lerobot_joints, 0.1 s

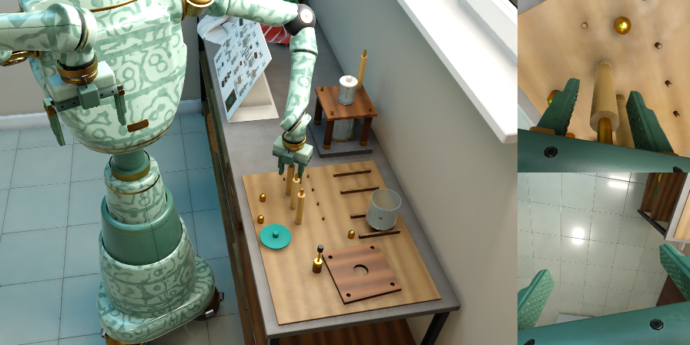R joints 131 35 -107 92 -98 118 -166, 430 -180 617, 1 0 -100, 0 100 0, 110. L joints 46 67 -93 97 77 -57 -1, 307 404 99, 0 0 -100, 84 55 0, 50. Torso joints 530. Base. Camera 1282 -358 1314, -59 39 -70, 53 85 3
{"right_j1.pos": 130.9, "right_j2.pos": 34.8, "right_j3.pos": -106.6, "right_j4.pos": 92.3, "right_j5.pos": -98.4, "right_j6.pos": 118.4, "right_j7.pos": -165.6, "right_grip.pos": 100, "left_j1.pos": 46.3, "left_j2.pos": 67.5, "left_j3.pos": -93.3, "left_j4.pos": 96.7, "left_j5.pos": 77.5, "left_j6.pos": -57.4, "left_j7.pos": -1.2, "left_grip.pos": 45, "t1.pos": 529.8, "forward.pos": 0.0, "left.pos": 0.0, "turn_left.pos": 0.0}

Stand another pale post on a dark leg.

{"right_j1.pos": 130.9, "right_j2.pos": 34.8, "right_j3.pos": -106.6, "right_j4.pos": 92.3, "right_j5.pos": -98.4, "right_j6.pos": 118.4, "right_j7.pos": -165.6, "right_grip.pos": 100, "left_j1.pos": 46.3, "left_j2.pos": 67.5, "left_j3.pos": -93.3, "left_j4.pos": 96.9, "left_j5.pos": 77.0, "left_j6.pos": -57.4, "left_j7.pos": -1.0, "left_grip.pos": 45, "t1.pos": 529.8, "forward.pos": 0.0, "left.pos": 0.0, "turn_left.pos": 0.0}
